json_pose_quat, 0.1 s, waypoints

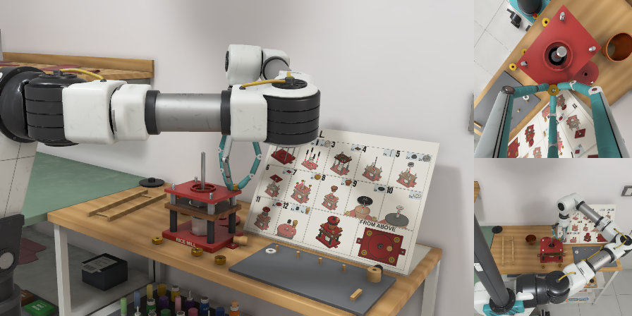R 462 -297 139, -2 4 -100, 99 14 -2, 19, tips 0 -16 199, 15 8 199, -13 8 198. Base. Camera -531 -906 471, 83 50 -22, 52 -85 2
{"arm": {"position": [0.462, -0.297, 0.139], "rotation": [0.022, -0.655, -0.755, -0.008], "gripper": 0.019, "thumb": [0.000, -0.016, 0.199], "index": [0.015, 0.008, 0.199], "middle": [-0.013, 0.008, 0.198]}, "base": [0.000, 0.000, 0.000]}

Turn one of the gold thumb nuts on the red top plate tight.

{"arm": {"position": [0.462, -0.297, 0.140], "rotation": [0.025, -0.801, -0.599, -0.002], "gripper": 0.005, "thumb": [0.000, -0.007, 0.196], "index": [0.003, 0.000, 0.195], "middle": [-0.001, 0.001, 0.194]}}
